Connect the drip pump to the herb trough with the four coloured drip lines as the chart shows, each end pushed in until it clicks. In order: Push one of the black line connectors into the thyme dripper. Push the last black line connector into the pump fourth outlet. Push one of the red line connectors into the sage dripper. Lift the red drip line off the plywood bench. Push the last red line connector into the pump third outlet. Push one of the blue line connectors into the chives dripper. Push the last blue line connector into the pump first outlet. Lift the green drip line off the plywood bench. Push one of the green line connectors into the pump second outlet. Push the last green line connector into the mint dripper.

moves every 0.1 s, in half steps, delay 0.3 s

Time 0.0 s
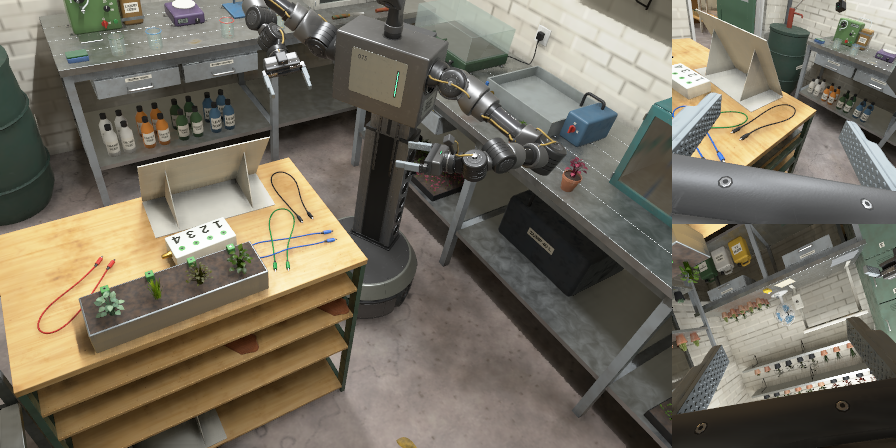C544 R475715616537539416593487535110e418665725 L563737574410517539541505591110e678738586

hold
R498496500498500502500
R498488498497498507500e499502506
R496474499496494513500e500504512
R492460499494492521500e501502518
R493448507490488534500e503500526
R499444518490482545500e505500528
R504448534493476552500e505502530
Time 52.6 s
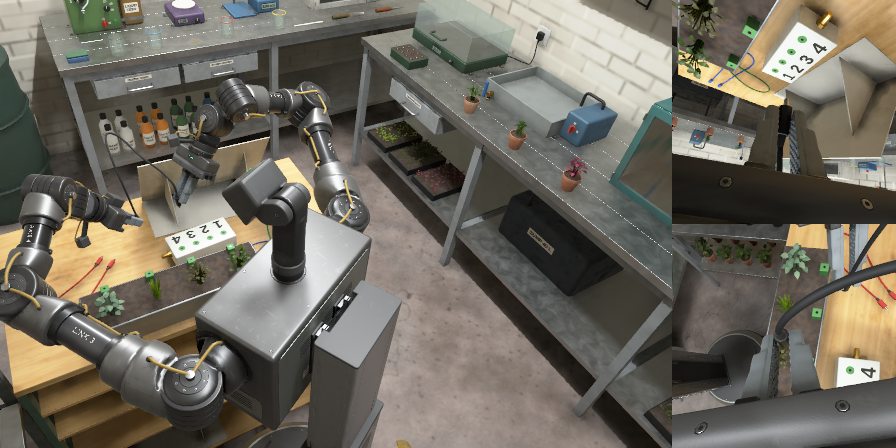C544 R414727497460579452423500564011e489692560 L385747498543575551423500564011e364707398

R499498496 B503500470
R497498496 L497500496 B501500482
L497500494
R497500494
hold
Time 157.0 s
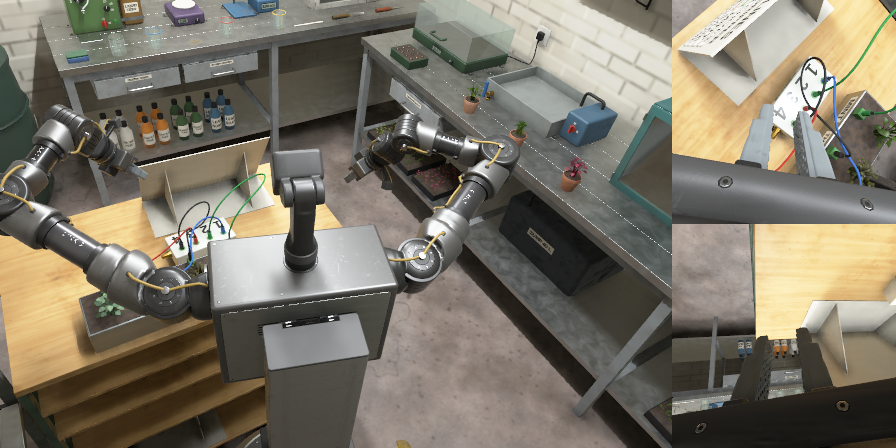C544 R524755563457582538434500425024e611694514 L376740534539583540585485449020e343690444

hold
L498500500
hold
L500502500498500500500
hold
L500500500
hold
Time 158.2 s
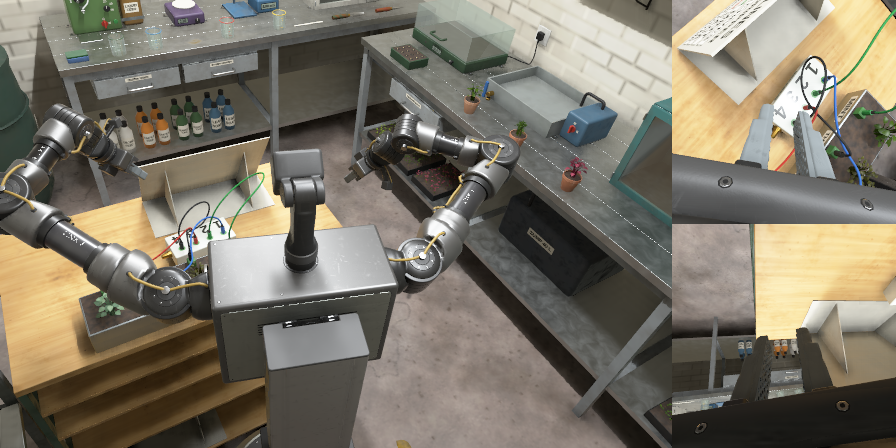C544 R524755563457582538433500425024e611694514 L376740534539583539585485449020e343690444

hold
hold
hold
hold
hold
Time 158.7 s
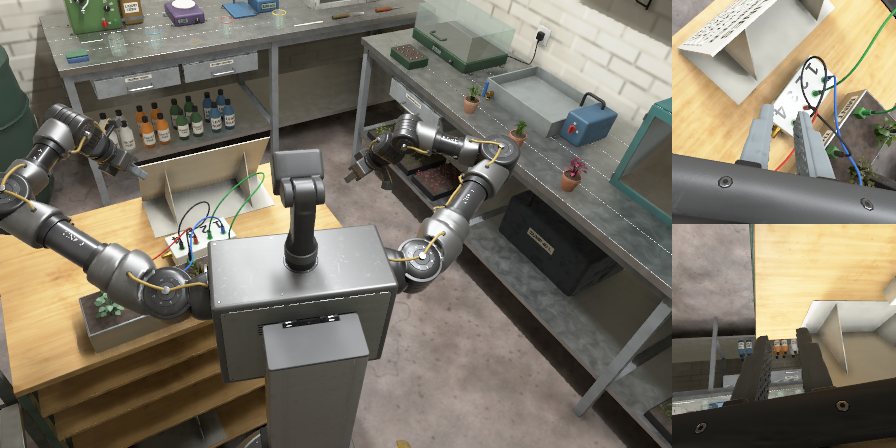C544 R524755563457582538433500425024e611694514 L376740534539583539585485449020e343690444

done
